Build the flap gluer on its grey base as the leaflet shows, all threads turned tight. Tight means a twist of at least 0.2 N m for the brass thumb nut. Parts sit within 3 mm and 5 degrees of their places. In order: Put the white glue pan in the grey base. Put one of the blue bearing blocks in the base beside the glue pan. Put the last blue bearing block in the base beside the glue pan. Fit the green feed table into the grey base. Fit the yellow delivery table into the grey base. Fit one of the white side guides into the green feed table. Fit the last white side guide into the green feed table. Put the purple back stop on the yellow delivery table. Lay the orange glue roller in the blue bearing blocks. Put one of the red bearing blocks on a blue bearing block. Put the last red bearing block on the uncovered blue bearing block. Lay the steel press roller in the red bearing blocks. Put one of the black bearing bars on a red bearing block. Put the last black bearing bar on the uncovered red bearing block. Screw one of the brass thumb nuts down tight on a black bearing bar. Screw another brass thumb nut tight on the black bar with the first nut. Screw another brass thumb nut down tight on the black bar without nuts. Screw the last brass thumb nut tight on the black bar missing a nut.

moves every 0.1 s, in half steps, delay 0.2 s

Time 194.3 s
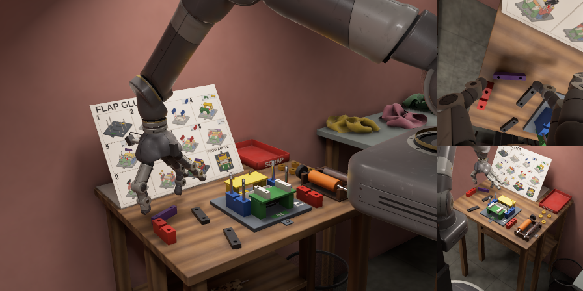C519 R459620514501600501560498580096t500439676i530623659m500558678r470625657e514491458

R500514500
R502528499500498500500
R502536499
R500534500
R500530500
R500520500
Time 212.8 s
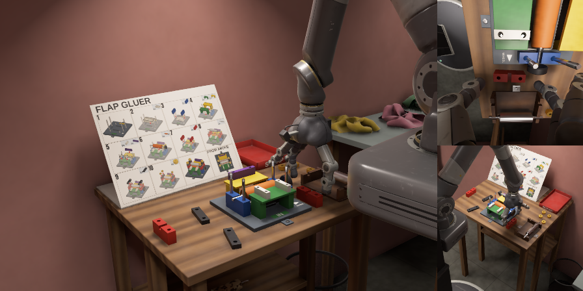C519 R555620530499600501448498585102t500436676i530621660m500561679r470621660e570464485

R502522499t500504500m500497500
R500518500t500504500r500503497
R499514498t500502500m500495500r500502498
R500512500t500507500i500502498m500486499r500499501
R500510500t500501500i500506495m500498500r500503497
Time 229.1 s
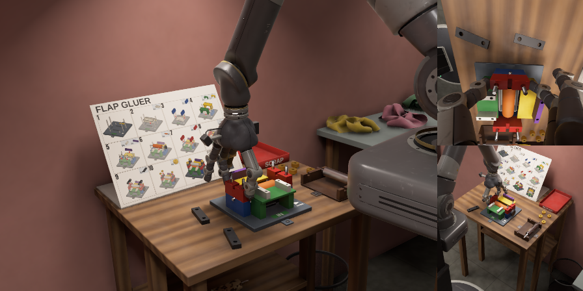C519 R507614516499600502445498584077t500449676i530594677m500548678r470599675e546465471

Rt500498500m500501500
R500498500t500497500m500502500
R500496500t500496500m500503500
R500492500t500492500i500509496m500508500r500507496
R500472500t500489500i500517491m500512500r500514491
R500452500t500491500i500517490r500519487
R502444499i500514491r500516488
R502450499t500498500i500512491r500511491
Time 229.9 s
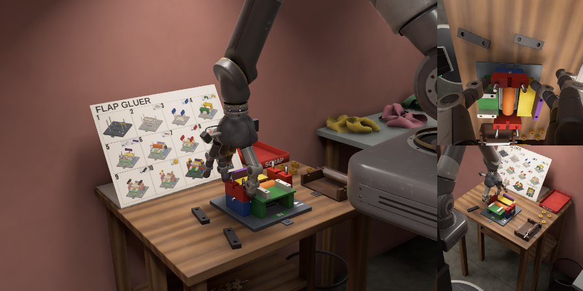C519 R507610516499600502445498583095t500440676i530606671m500558678r470609669e549462469

R500470500i500510492r500506495
Ri500508493r500504497
hold
hold
hold
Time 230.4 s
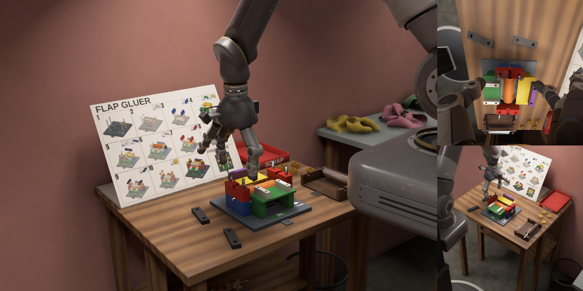C519 R507601516499600502445498584102t500437676i530623659m500561678r470624657e552458465

hold
R513488507t500508500m500492500
R530478518500506500500t500512500m500488500
R560478531498520501500m500488500
R585486543498538501500t500507500m500488500
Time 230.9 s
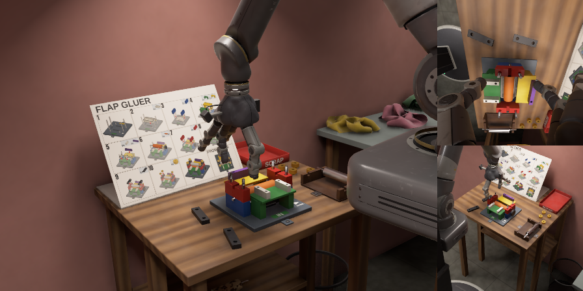C519 R510599517499600502447498584090t500442676i530625657m500555678r470625657e554457465

R602494554500556500500t500504500m500488500
R609500557500570500500t500506500m500488500
R613508557500578500500t500511500m500488500
R613514557502578499500t500512500m500495500
R611518558501578497500t500512500m500495500
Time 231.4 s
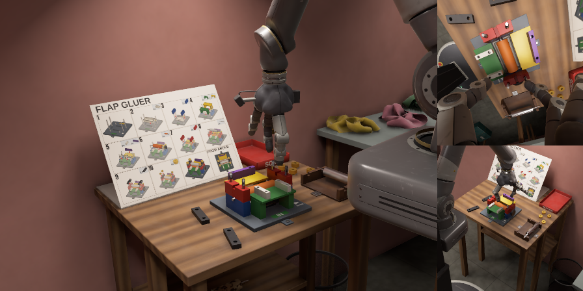C519 R538598532499600502500498600061t500452676i530625657m500537678r470625657e562455469

R610522559501578497500t500503500m500498500
R609530557504578498500t500503499i500498502m500491498r500499501
R605536554504574498500t500504500i500500499m500497500r500500499
R596544550502560499500t500505500i500500499m500499500
R583552544502544499500t500505500i500501499r500501499
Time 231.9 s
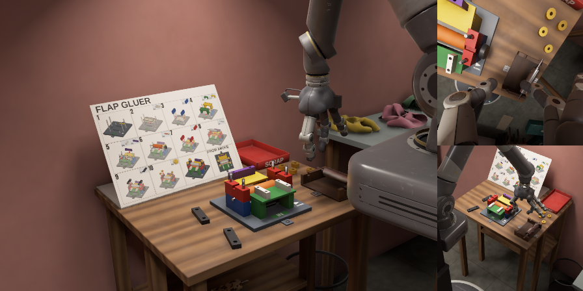C519 R568605547502600502569497572044t500462676i530623658m500529677r470624658e564462480

R554550528502526499500t500503499i500500501m500495499r500503498
R525538512502510499500t500507498i500496504m500488497r500499500
R505520502t500501500i500500501m500502500r500503497
hold
Ri500502498m500507502
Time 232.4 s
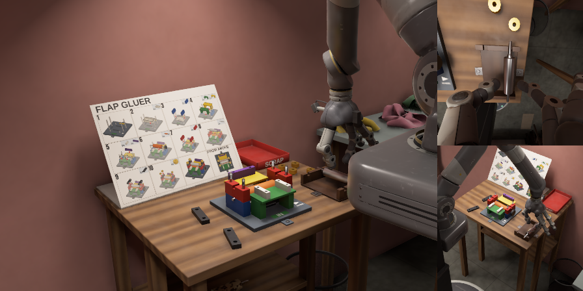C519 R581616554503600502584497555031t500469675i530623659m500523676r470621660e567471491

R500500500
R500502500i500502498
R499514498
R499526498
R500534500
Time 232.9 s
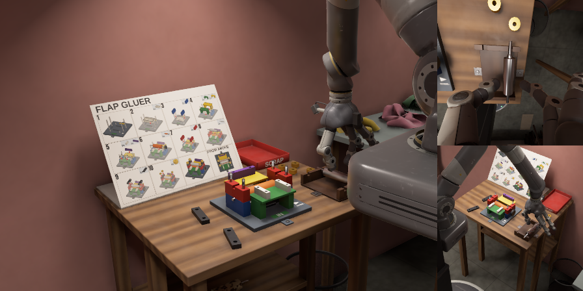C519 R581618554503600502583496555040t500468676i530622659m500530678r470625657e566471492

R500536500
R499530498i500503497
R500520500
R500510500
hold
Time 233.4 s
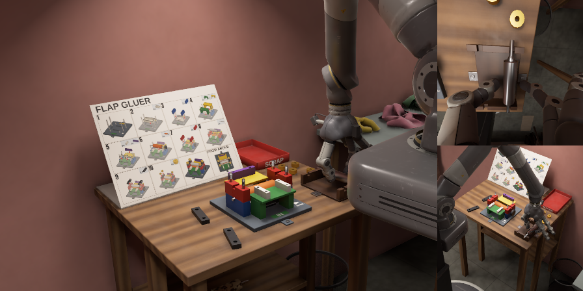C519 R581626554503600502583496555040t500468676i530622659m500530678r470625657e566477496

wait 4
R503500501
hold
R500500500
hold
hold
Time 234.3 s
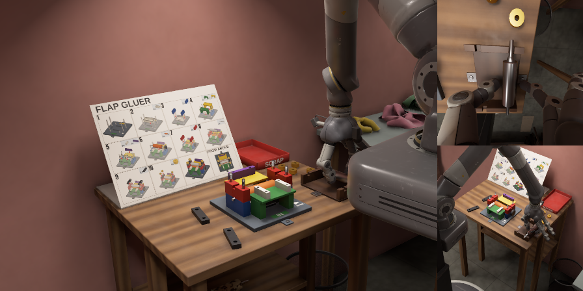C519 R581626554503600502583496555040t500468676i530622659m500530678r470625657e566477496

Rt500504500i500502498m500495500
hold
Rt500504500m500495500
Rt500504500i500503497m500495500
Rt500504500m500495500
Rt500504500m500495500
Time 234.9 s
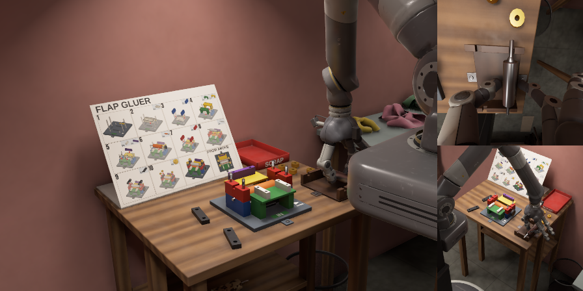C519 R581626554503600502583496555031t500471675i530621660m500525678r470625657e566477496

Rt500499500m500495500
Rt500503499m500495498
Rt500510497i500501499m500484494r500495505
Rt500518494i500497502m500475489r500493506
R500490500t500519493i500494505m500473488r500493506
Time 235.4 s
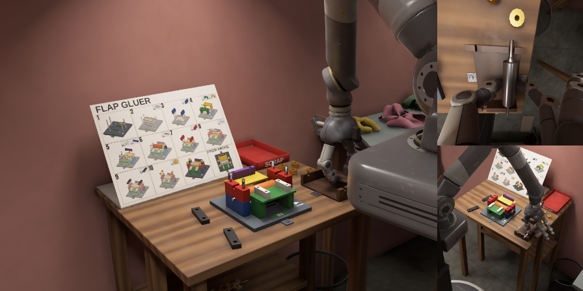C519 R581626554503600502583496555023t500474676i530620661m500520678r470624658e566477496

R500474500t500519493i500493505m500472488r500492506
R488454495500494500500t500519493i500495503m500472487r500492506
R469438485500484500500i500496503r500492506
R446430472500462500500i500493504r500492505
R422432461500436500500r500492505
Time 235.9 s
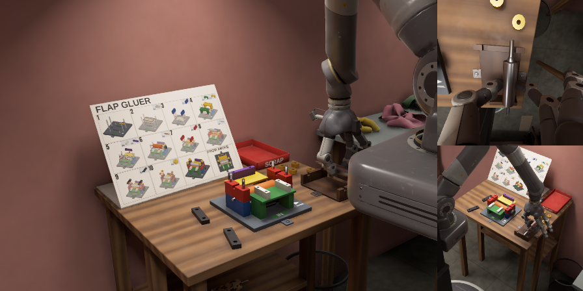C519 R578617553503600503580496560021t500475675i530610669m500520678r470612668e566470490

R405440456499418498500i500497502r500494504
R395448450499412498500i500496502r500494504
R392458447500410500500
R390466448498408501500i500497501r500499500
R387478448497410499500i500497501
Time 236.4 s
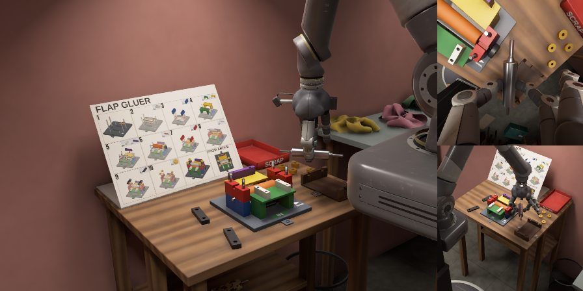C519 R552602540501600505517495598021t500475675i530602674m500520678r470602674e565457474

R386492446498414501500i500496502r500501499
R396512452498428501500i500495502r500497501
R421536463500454500500
R451550477498478501500i500497501r500496502
R480548488499494503500r500496502
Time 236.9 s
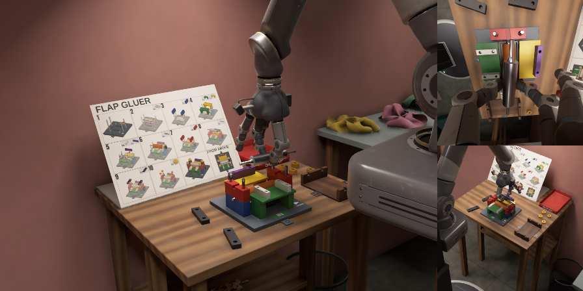C519 R524603527499600504447496585021t500475675i530596676m500520678r470599674e559458471

R499532498
R503512501
hold
R500498500500500500500
hold
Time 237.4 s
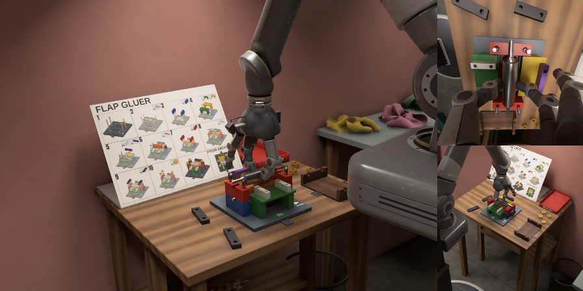C519 R521610525497600504445496583021t500475675i530595676m500520678r470596676e556462474

R503500501
R503502501
R502506499
R500512500
R500514500
R500514500
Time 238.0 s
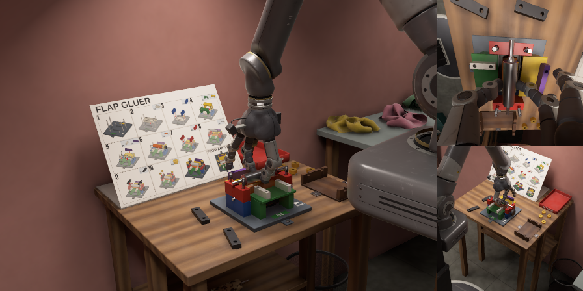C519 R521612525498600503445496583021t500475675i530595676m500520678r470595676e555463475

R500508500
R500502500
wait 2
Rt500510497m500485495
Rt500500499m500499500
R500498500t500498500m500501500
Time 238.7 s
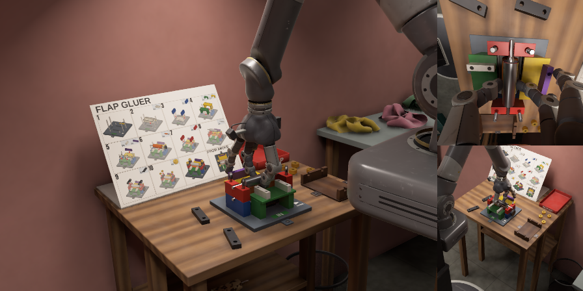C519 R521614525498600504445496583022t500475675i530595676m500520678r470595676e554464477

Rt500497500m500502500
R500498500t500497500m500503499
R500492500t500492500i500509496m500509499r500508496
R499478498t500484500i500517491m500517500r500517490
R492460498499502498500t500478500i500517490m500523500r500517490
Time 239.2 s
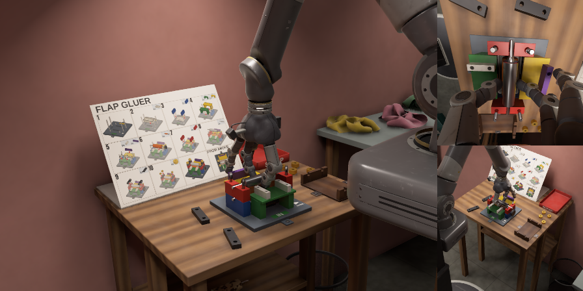C519 R521614525498600503445496583029t500471675i530595676m500524678r470596676e555463476

R470440491496504497500t500474500i500516489m500526500r500516489
R441432484496508497500t500482500i500514489r500514490e499480464
R410452474497512499500t500490500i500511492r500510492e475496470
R390484469497514499500r500506495e448516480
R386524466496514497500i500503498e429538495
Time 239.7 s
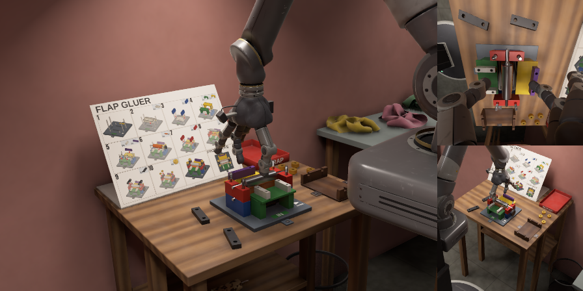C519 R512600523499600502449498586088t500444676i530620661m500554678r470620661e554459468

R394552469499514498500e425552504
R419574476500512500500r500501499
R443584483498510501500
R468574492499506503500
R489552497
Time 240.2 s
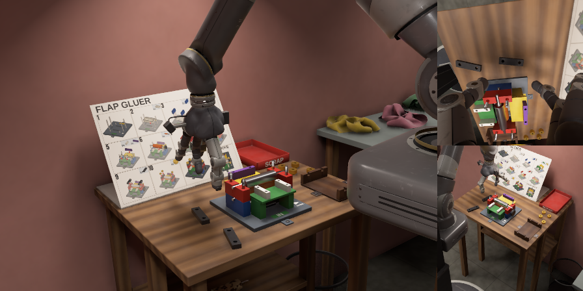C519 R485612515501600500461501592091t500442676i530624658m500556678r470624657e534473470

R500524500i500501499
R501506502501502502500
hold
R502500499
R502502499i500502498
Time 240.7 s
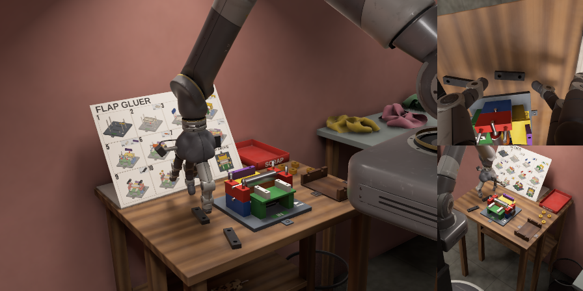C519 R482621514500600500463500593091t500442676i530623658m500556678r470625657e531478471

R502512499500498500500
R502526499
R503534501
R501536502
R500530500
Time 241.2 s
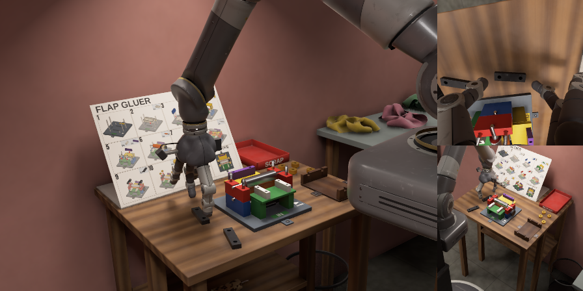C519 R482625514500600500462500593091t500442676i530623659m500556678r470625657e530481473

R500522500
R500510500
hold
hold
Rt500503500i500502498m500495501
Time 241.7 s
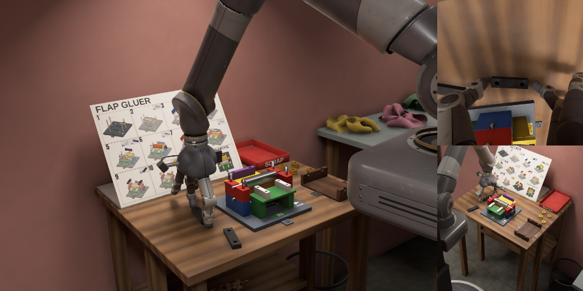C519 R482631514500600500462500593091t500442676i530623659m500556678r470625657e528484474

Rt500504500
Rm500495500
Rt500505500m500495500
Rm500495500
Rt500505500m500495500
Rt500505500m500495500
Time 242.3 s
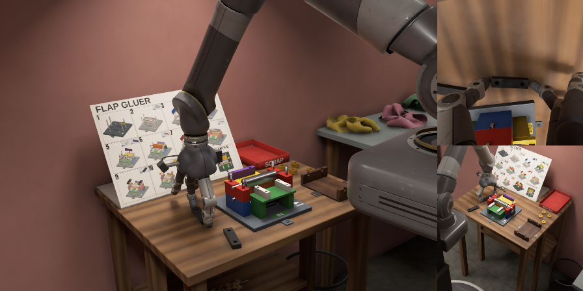C519 R482631514500600500462500593082t500447676i530622659m500552678r470625657e528484474

Rt500505500m500495500
Rt500501500m500498500
Rt500503500i500501499m500493500r500498502
Rt500506499i500498502m500488499r500493506
Rt500507499i500493505m500486499r500493506
R502500499i500492507r500492506
R502488499t500508499i500492506m500486498r500492506
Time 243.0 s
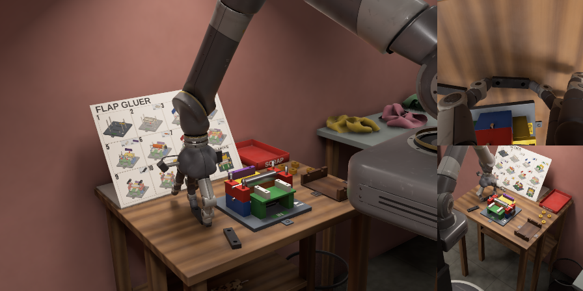C519 R482631514500600500462500593076t500450676i530620661m500549678r470621660e528484474

R503472501500498500500i500496503r500492506
R510452501500494500500t500509499i500496503m500487499r500492505
R522436502500492500500r500492505
R536420503500490500500i500498501r500492505
R548412504499486498500r500492505
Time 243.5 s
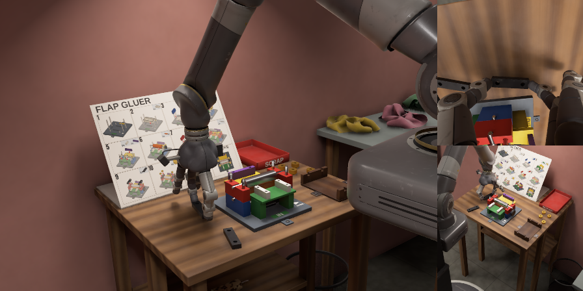C519 R484623514500600500459500591075t500450676i530609669m500548678r470608669e533476472

R562412505499484498500
R569420506499484498500
R569444506499486498500
R560472506497492499500
R536502503497496499500
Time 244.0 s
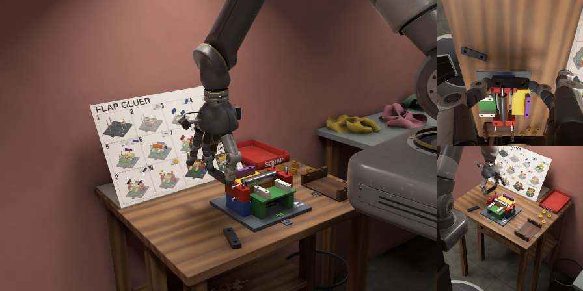C519 R500600515500600501447499585075t500450676i530603673m500549678r470600675e550459466

R514520501
R503518501
hold
hold
hold
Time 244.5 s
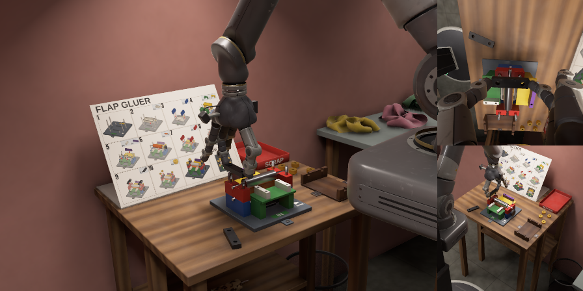C519 R507602516500600500445500583075t500450676i530603673m500549678r470599675e552459468

hold
hold
hold
R498500501
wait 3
R504502498
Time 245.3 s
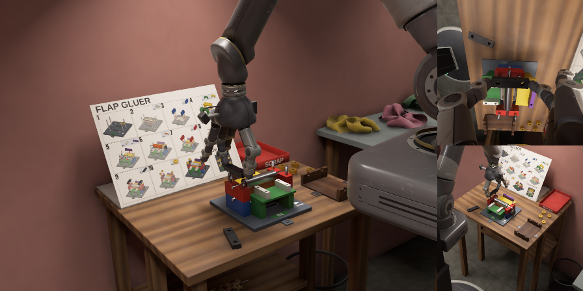C519 R506602516500600500445500583075t500450676i530603673m500549678r470599675e552459468

R504506498
R502512499502502499500
R502516499
R500512500500500500500
hold
hold
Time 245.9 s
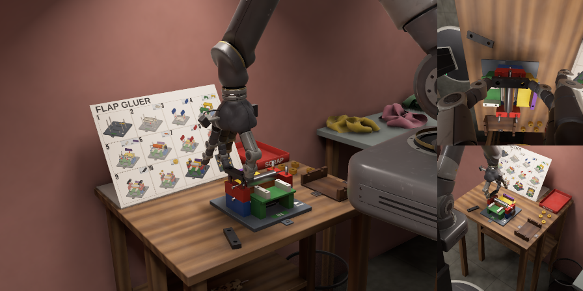C519 R507604515500600500445500584075t500450676i530603673m500549678r470599675e551460468

hold
R501516497
R502530499
R500526500
R500514500
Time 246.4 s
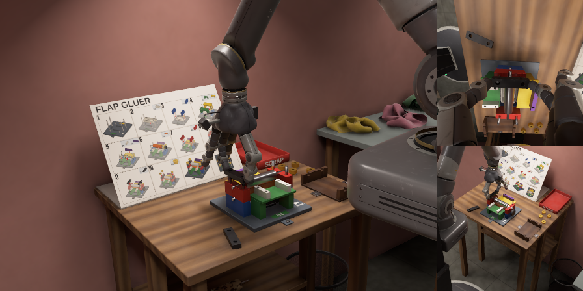C519 R507607515500600500445500584075t500450676i530603673m500549678r470599675e550462470

hold
hold
hold
R500500500t500506500i500504498m500490499
R500498500t500502500i500501499m500497500
Rt500499500i500499500m500501500
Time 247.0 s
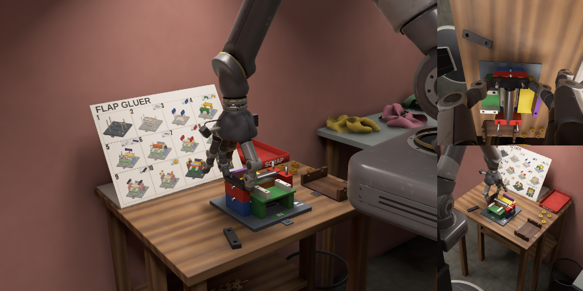C519 R507610515500600500445500584075t500451676i530603673m500549678r470599675e549463471

Rt500498500i500499501m500502500
R500498500t500497500i500496502m500503500
R500494500500498500500t500496500m500504500
R499478498500492500500t500488500i500511493m500511500r500512492
R499460494500480500500i500516490r500515491
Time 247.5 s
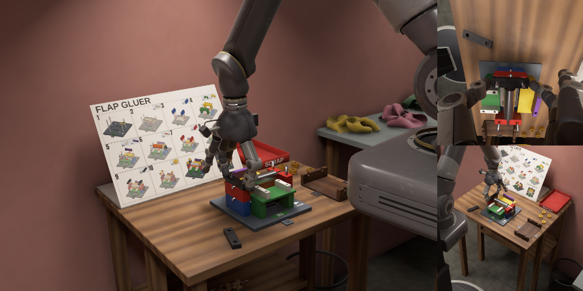C519 R507609515500600500445500584081t500448676i530601674m500552678r470599675e549463470

R498446483500446500500i500514491r500516490
R495444471500416500500i500508494m500502500r500513490
R495456462500402500500i500506495r500507494
R493472454499398498500i500507494r500505496
R490488448499398498500r500505496
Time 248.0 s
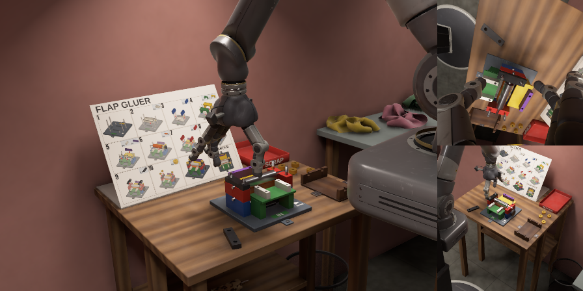C519 R506597511500600501412499547101t500437676i530617663m500561678r470617663e558455465

R491500446498398501500r500505496
R492512447498398501500i500505496r500504496
R493522449499398498500r500503497
R491530455499398498500r500504496
R491536459500400500500
